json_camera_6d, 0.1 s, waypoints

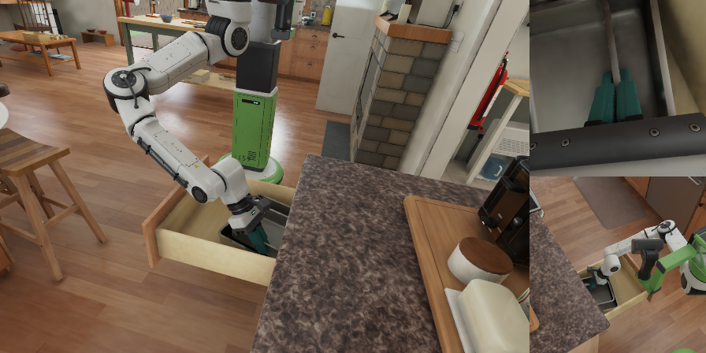R -4 192 769, 42 87 24, -50 45 -74, 7. Camera 611, 9 -83 -55
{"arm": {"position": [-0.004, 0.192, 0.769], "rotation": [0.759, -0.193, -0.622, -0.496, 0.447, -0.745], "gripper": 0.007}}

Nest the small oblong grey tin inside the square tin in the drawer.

{"arm": {"position": [-0.004, 0.191, 0.769], "rotation": [0.766, -0.196, -0.612, -0.487, 0.444, -0.752], "gripper": 0.028}}
